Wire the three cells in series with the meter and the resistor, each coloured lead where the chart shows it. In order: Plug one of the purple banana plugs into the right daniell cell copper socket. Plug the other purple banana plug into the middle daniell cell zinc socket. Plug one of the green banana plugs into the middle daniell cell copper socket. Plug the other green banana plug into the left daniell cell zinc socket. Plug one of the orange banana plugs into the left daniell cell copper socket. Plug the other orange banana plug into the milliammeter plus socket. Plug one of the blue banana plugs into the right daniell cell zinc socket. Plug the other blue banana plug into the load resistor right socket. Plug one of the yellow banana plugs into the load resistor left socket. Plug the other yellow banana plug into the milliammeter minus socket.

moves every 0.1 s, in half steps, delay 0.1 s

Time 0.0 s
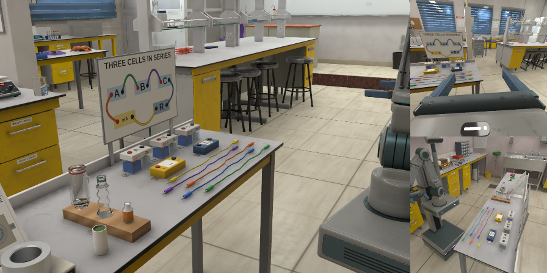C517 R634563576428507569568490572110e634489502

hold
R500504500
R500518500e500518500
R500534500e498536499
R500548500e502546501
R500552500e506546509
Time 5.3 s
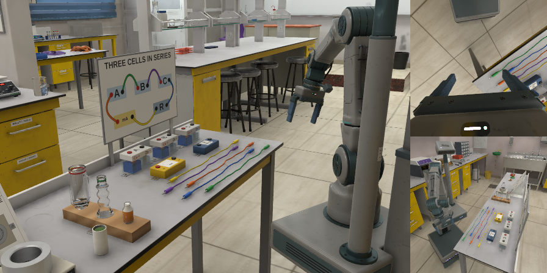C517 R583603618486599500424489436110e602511537

R415490497514402456500e460504503
R424488497510412454500e459506509
R429486499506420453500e458508513
R431480500506426455500e453508513
R430476502506432455500e453510509
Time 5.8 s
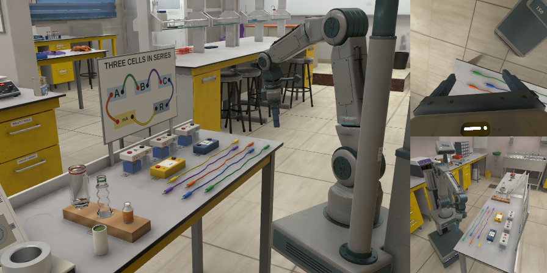C517 R562599618523596514499515401110e591513540

R428472503509436456500e455510505
R424468501511440457500e454510501
R423464499512446460500e457510495
R424462495514450465500e460508492
R425462493516456467500e463508489
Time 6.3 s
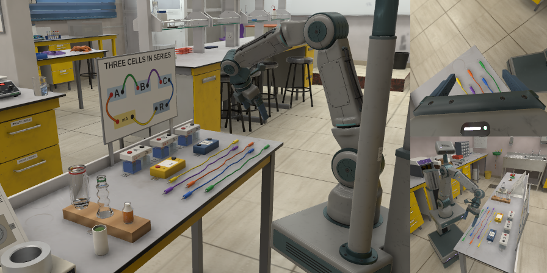C517 R543591618543581540556511418110e580515540

R430464491514462471500e465508490
R434468488513466473500e468508489
R443468487514472477500e475506488
R450472486511476483500e479506489
R460478488508482486500
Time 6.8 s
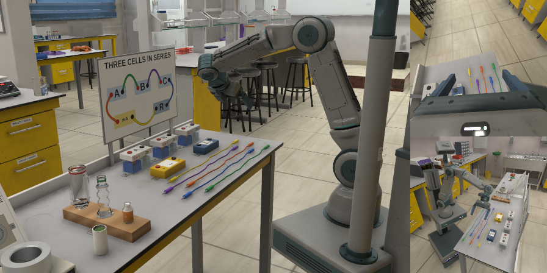C517 R526582615544564563580503441110e572517537

R470484490506486490500
R479490493505490493500
R490494498503496497500
R498498499
hold
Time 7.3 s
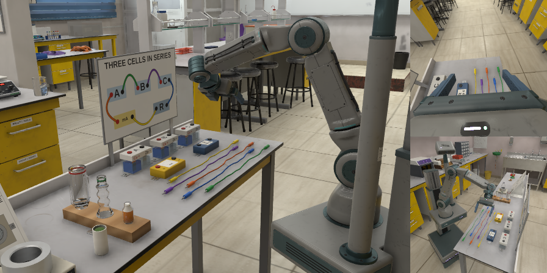C517 R519579614542558570586500449110e570518536

hold
R501520503500500500489
R502542505500500500469
R503566508
R507582509500500500477
